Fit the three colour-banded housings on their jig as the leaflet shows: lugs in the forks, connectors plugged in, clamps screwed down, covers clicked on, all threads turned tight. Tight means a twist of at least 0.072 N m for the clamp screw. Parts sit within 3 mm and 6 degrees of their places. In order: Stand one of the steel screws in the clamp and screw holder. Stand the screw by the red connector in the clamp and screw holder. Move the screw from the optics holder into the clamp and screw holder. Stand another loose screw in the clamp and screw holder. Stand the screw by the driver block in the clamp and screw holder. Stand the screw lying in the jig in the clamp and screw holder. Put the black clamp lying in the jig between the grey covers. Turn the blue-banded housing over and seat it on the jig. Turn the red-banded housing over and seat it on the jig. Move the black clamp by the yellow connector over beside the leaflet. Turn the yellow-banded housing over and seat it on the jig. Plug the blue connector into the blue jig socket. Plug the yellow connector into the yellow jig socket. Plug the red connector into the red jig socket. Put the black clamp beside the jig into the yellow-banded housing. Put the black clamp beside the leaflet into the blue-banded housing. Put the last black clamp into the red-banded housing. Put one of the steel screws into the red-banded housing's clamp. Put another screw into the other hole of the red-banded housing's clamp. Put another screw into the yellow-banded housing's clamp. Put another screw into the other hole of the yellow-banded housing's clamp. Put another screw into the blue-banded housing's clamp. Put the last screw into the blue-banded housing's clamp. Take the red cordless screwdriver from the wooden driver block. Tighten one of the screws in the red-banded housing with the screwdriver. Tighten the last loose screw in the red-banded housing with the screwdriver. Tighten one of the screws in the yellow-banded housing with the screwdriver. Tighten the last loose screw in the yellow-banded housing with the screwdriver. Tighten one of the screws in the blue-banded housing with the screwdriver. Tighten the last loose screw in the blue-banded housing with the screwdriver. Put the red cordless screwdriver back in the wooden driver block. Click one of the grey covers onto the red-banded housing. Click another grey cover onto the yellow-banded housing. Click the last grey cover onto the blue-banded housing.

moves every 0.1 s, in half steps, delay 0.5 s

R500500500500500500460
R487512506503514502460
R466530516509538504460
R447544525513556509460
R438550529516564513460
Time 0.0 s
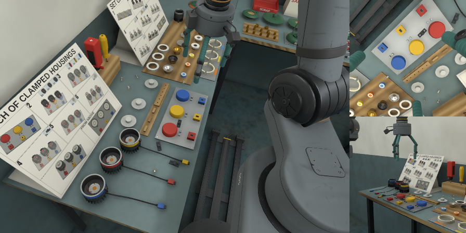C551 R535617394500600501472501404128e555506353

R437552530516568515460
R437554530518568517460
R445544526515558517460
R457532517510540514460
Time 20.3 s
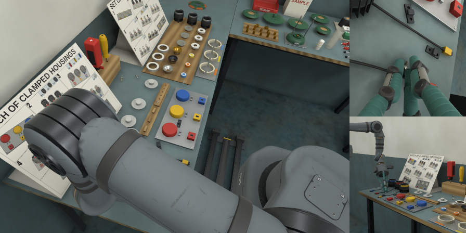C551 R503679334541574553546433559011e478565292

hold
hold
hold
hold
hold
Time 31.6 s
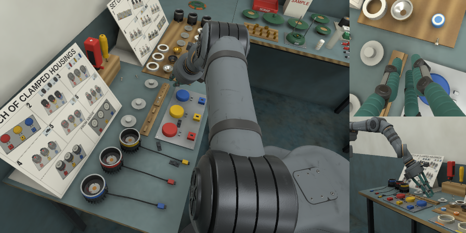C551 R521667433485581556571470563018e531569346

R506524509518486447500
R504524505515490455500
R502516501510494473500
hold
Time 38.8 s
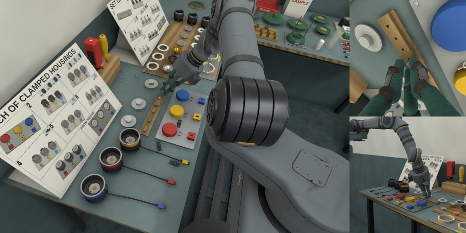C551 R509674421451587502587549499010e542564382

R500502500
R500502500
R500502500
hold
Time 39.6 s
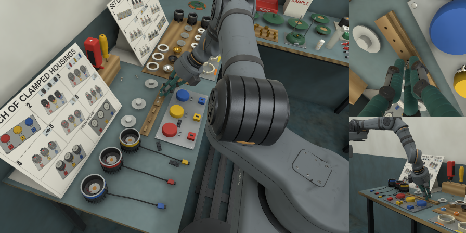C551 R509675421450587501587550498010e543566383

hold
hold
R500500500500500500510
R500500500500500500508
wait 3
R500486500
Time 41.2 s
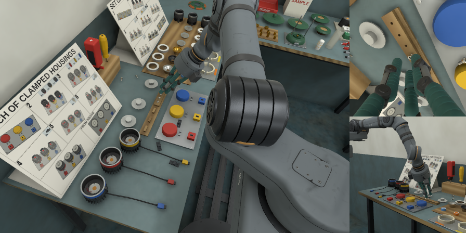C551 R509668421450587502587550498019e542559381

B500494500
B500481500
B500466500
B500453500
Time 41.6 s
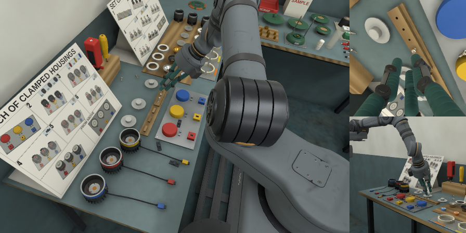C551 R509666421450587501587550498019e542558381

B500445500
B500443500
B500445500
B500452500
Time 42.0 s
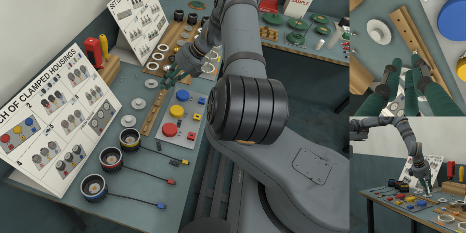C551 R509666423450587502587550499019e543558384

B500462501
B500476501
hold
hold
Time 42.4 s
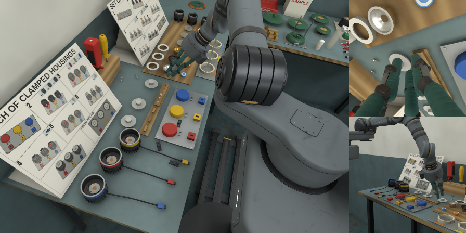C551 R517666449450587501587550498019e551558412

hold
hold
hold
hold
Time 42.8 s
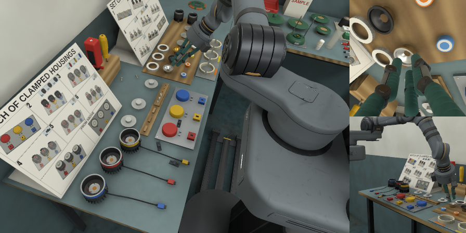C551 R521667463450587501587550498019e554558423

hold
R498494499503496499500
R498468499513482494500
R494440498524464489500
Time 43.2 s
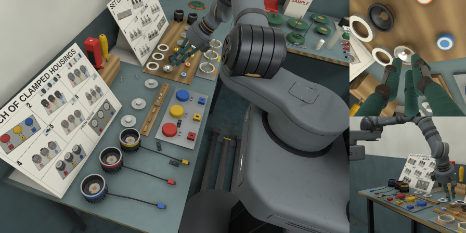C551 R520666462450587501587550499019e554558422

R477428495532448485500
R459432490535438483500
R436450484535432480500
R417470481533432479500
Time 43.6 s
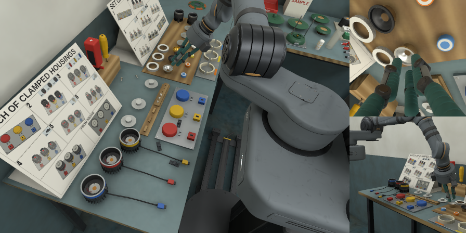C551 R520665462450587501587550502019e553555421

R401488476531434478500
R395498474529434478500
R397506475526434479500
R404516478524434478500
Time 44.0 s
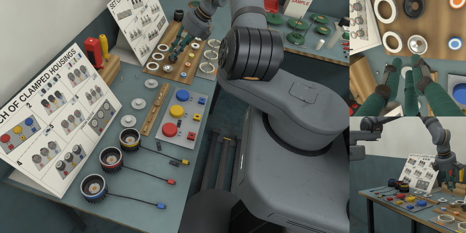C551 R514650461460591506582533547019e542542413

R421534482524432475500
R438554485521430475500
R459576492518430476500
R481590497516434475500
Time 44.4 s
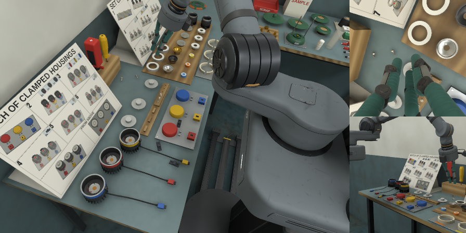C551 R495648456470595509555510583019e528540406

R496582499512446479500
R500564500507460486500
R503536502504478493500
hold
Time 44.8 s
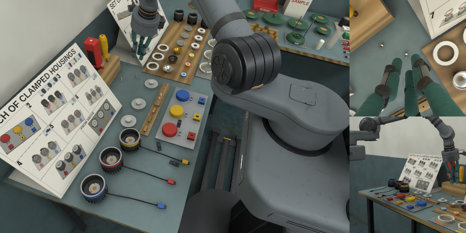C551 R476657452484598513499487599019e509550402

hold
hold
R501512503500490500500
R502522508502478501500
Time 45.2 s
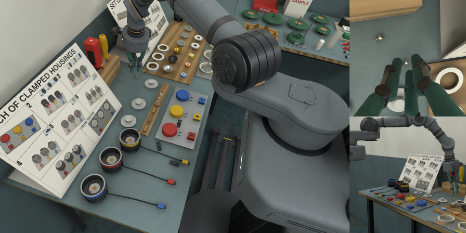C551 R475673452493599516461483591019e504562403

R503524507502484501500
R501518503
R498514499
R500512500
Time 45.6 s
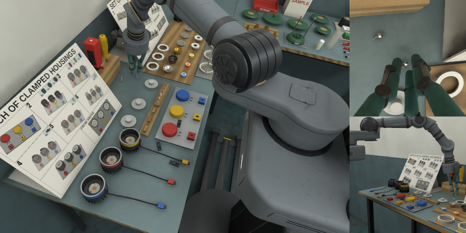C551 R475674452493598516459482590019e504562403

R500506500
R500502500500500500488
R500504500
R500506500
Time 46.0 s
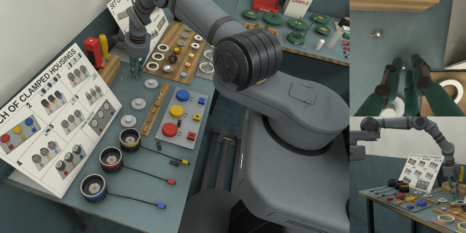C551 R475678453491598516451481585019e505566405

hold
hold
hold
hold
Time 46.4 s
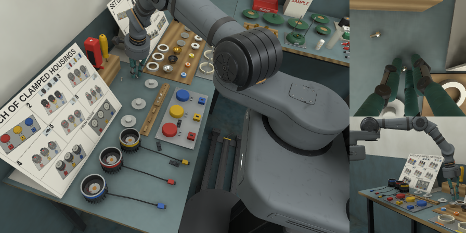C551 R475679453491598516451481585018e505566405

R500504500500500500504
hold
hold
hold
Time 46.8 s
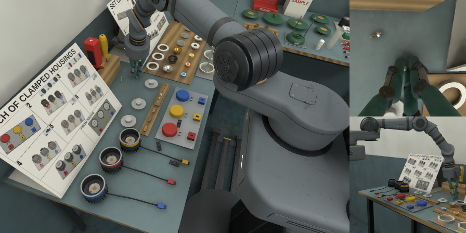C551 R475680453491598516451481585010e505567405

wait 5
R500486500
R502470497498496499500
R503470488498474496500
R505484477496452495500
R506496468496438495500
R509502465496430495500
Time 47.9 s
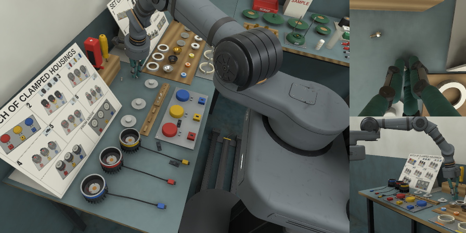C551 R475680453491598516451481585010e505567405

R510504463496428495500
R510502463495428497500
R510502463494426498500
R510502463496426499500
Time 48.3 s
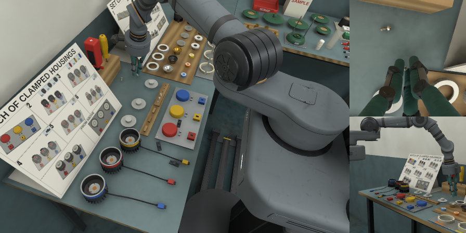C551 R476674449490599513431484571010e506559405

R508502462496426502500
R508502462498426503500
R510502463497426505500
R509502465497428505500
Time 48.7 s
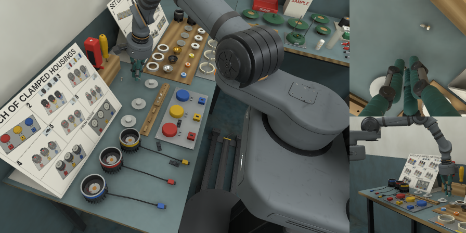C551 R478675441489599505404488526010e507556407

R508502469496436507500
R508502474497446508500
R504500483499468504500
R502500494499488502500
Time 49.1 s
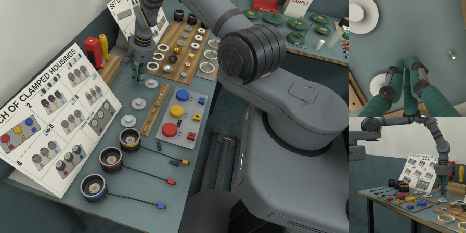C551 R480676433488599497405487471010e508554408

hold
hold
hold
hold
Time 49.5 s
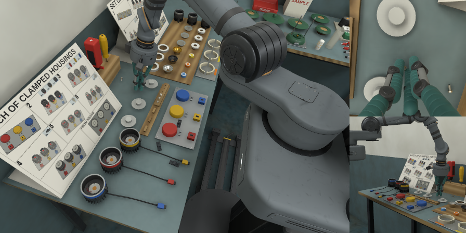C551 R481676427486598489427483433010e509553409

R500504500
R500508500501500498500
R500510500
R499510502
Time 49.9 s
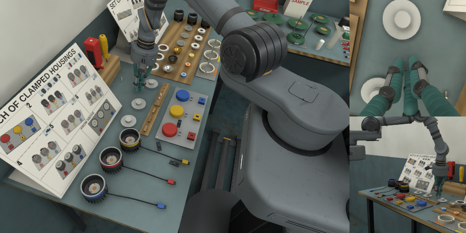C551 R481676427486598488429482432010e509554409

R499512502
R500510500
R500506500
R500502500500500500510
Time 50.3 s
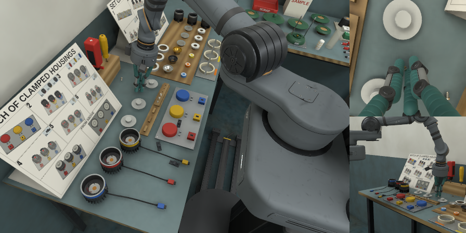C551 R481677427487599489429483432010e509555409

R500500500500500500508
hold
hold
hold
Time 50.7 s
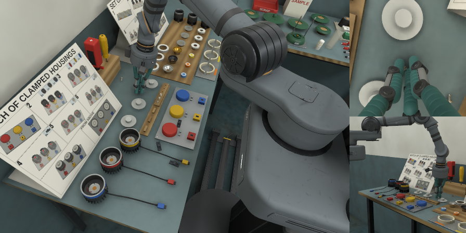C551 R481679427487599489429483432010e508557409

hold
hold
hold
R498482499
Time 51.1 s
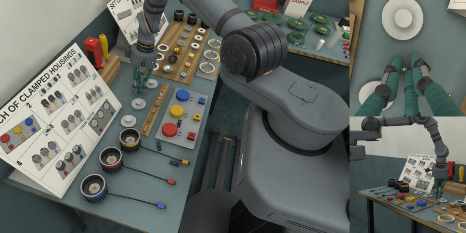C551 R481679427487599489429483432018e508557409

R496468499503494499500
R497474501509470497500
R498490499514446493500
R497498501518432490500
R497500501518428488500
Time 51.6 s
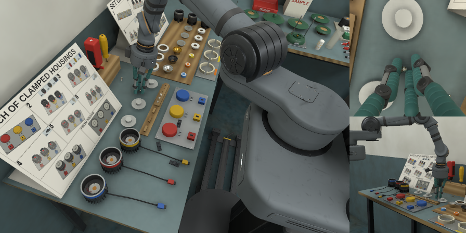C551 R481679427487599489429483432018e508556409

R499498502516430487500
R499498502514430485500
R497498501514430483500
R498500499512430479500
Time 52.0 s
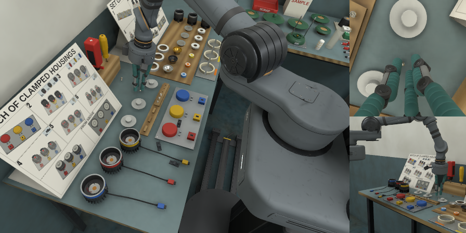C551 R481675427493600494450491414018e505552405

R498498499508430477500
R497498501507430476500
R496498502505432474500
R497500501503432473500
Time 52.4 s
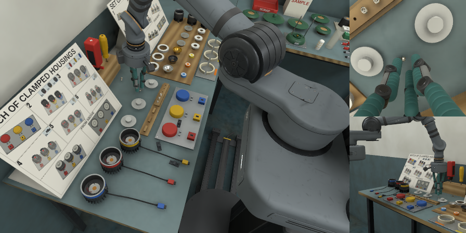C551 R480674427502600503495503400018e501551401

R496500499502432472500
R496498499501434469500
R497498501498434467500
R496498499496436466500
